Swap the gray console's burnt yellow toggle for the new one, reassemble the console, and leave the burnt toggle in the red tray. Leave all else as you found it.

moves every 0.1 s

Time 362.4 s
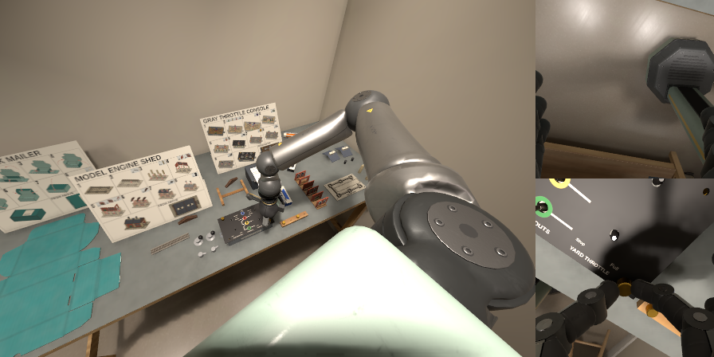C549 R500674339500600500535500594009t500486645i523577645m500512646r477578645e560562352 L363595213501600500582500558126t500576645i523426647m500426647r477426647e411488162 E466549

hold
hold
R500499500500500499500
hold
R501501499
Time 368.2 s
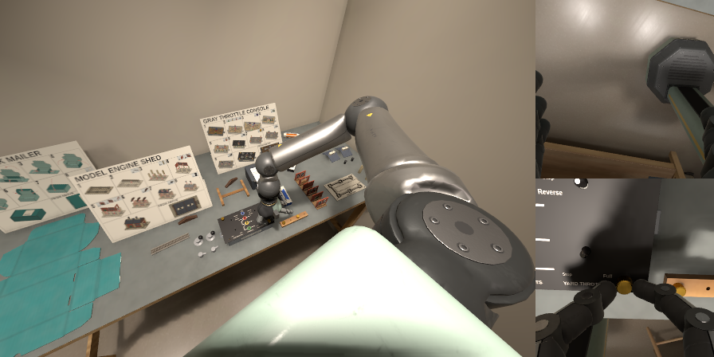C549 R500675339500600500578500562012t500484644i523602630m500514646r477600632e561565351 L363595213501600500582500558126t500576645i523426647m500426647r477426647e411488162 E466549

R500499499500492500500t500504500m500501500
R500500500500523500500t500501500m500497499
R500500500500547501500t500503499i500498501m500492497r500500499e501505499
R501500499501557501500t500506497i500495504m500486494r500497503
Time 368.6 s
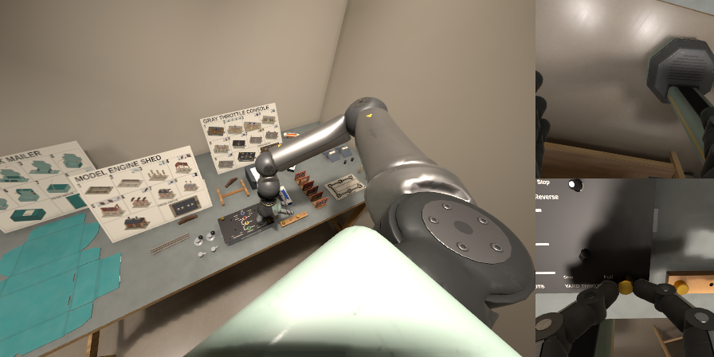C549 R500675339500600500592500540011t500486645i523602630m500514647r477600631e561566351 L363595213501600500582500558126t500576645i523426647m500426647r477426647e411488162 E466549

R501499499501558500500t500507497i500494505r500493505
R500499499500558500500t500507497i500494505m500487495r500493505
R500500499501559501500t500508497i500494505r500494505e502506499
R501499499501559501500i500494505r500493504
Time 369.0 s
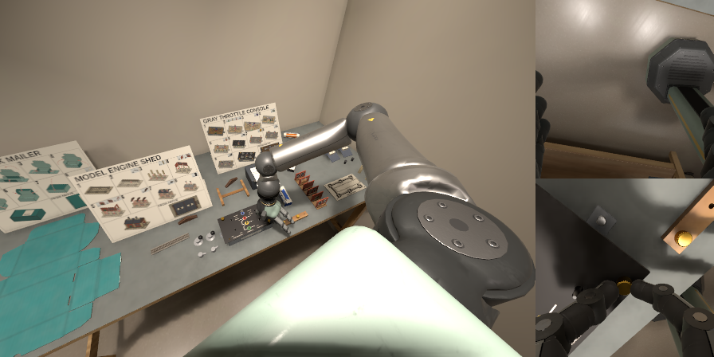C549 R500675339500600500589500454009t500486644i523595635m500512646r477593637e563569350 L363595213501600500582500558126t500576645i523426647m500426647r477426647e411488162 E466549

R501499499501559501500i500493505r500493504
R501500499500558500500
R501500499500557500500r500493504e499505499
R501500499501558500500i500496502m500489496r500493504
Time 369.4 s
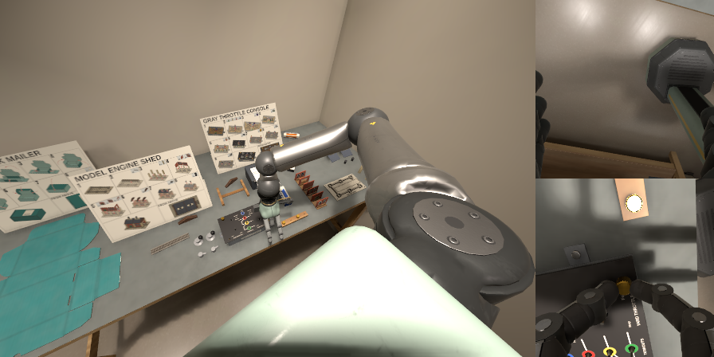C549 R500675339500600500520500402008t500486645i523589640m500512646r477585641e564572350 L363595213501600500582500558126t500576645i523426647m500426647r477426647e411488162 E466549

R501499499501558500500
R501499499501558501500i500496502r500496502e502505499
R501500499500555501500i500495502
R502500498500534500500
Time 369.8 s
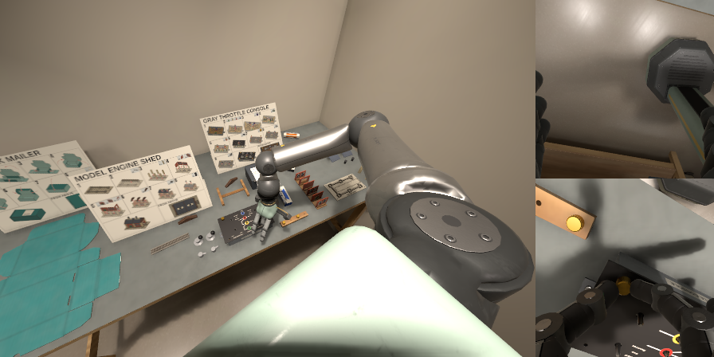C549 R500675339500600500439500421008t500486645i523584642m500512646r477579645e565574349 L363595213501600500582500558126t500576645i523426647m500426647r477426647e411488162 E466549

R501499498500511500500i500495502r500498500
Ri500496502
R501500498
Rt500506498m500492497
R502500498500500500500t500502499i500501499m500497499
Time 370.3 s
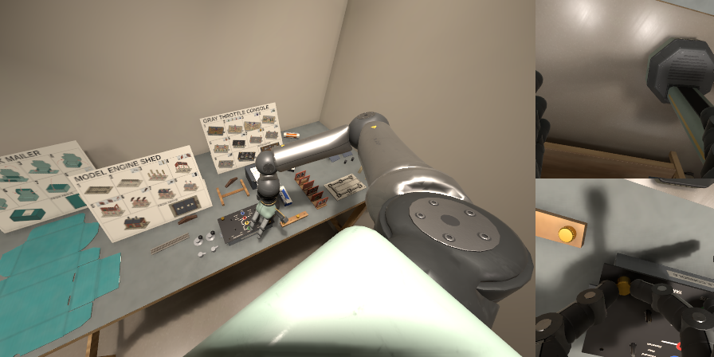C549 R500675339500600500431500428009t500486645i523578645m500512646r477577645e565574349 L363595213501600500582500558126t500576645i523426647m500426647r477426647e411488162 E466549

R502500499500496500500t500499500i500502499m500501500
R502500499499475500500
R501500499499453499500t500499500m500501500
R500500499500442500500t500499500e494491503
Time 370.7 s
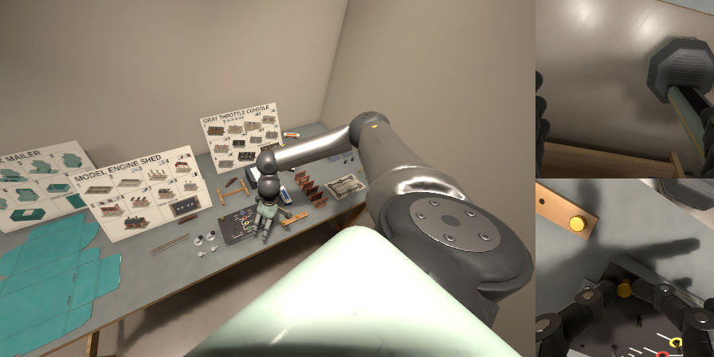C549 R500675339501600500460500408012t500484645i523580644m500514647r477577645e565573349 L363595213501600500582500558126t500576645i523426647m500426647r477426647e411488162 E466549

R500499500500441500500t500498500m500502500
R500499500500442500500t500498500
R500499499499441500500
R501499499499441499500i500506497r500507497
